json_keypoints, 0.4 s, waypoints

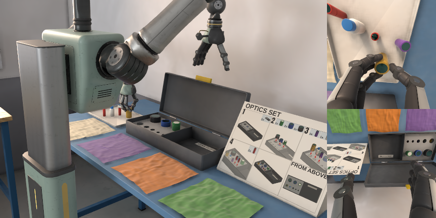R 502 -247 409, 0 0 -100, 0 100 0, 126, tips 0 -75 145, 23 74 147, 0 74 147, -23 74 147. L 547 371 60, 0 0 -100, 100 -5 0, 30, tips 0 26 144, 23 -6 145, 0 -22 146, -23 -1 145. Base. Camera -597 -1107 647, 66 69 -30, 73 -69 2
{"right": {"points": [502.1, -247.3, 529.3, 502.1, -320.3, 409.3, 502.0, -174.2, 409.3], "thumb": [0.0, -75.3, 145.1], "index": [23.0, 73.6, 146.7], "middle": [0.0, 73.6, 146.7], "ring": [-23.0, 73.6, 146.7]}, "left": {"points": [548.0, 371.0, 179.8, 572.5, 369.7, 59.7, 522.3, 372.2, 59.9], "thumb": [0.0, 25.6, 143.9], "index": [23.0, -6.2, 145.4], "middle": [0.0, -22.4, 146.2], "ring": [-23.0, -1.4, 145.4]}, "base": [0.0, 0.0, 0.000]}

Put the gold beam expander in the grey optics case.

{"right": {"points": [501.8, -247.4, 529.3, 501.9, -320.4, 409.3, 501.8, -174.3, 409.4]}, "left": {"points": [548.0, 370.6, 182.4, 564.9, 369.7, 62.3, 530.1, 371.4, 62.5], "thumb": [0.0, 17.8, 142.4], "index": [23.0, -2.1, 144.4], "middle": [0.0, -17.4, 145.2], "ring": [-23.0, 1.1, 144.5]}, "base": [-0.1, 0.0, 0.000]}
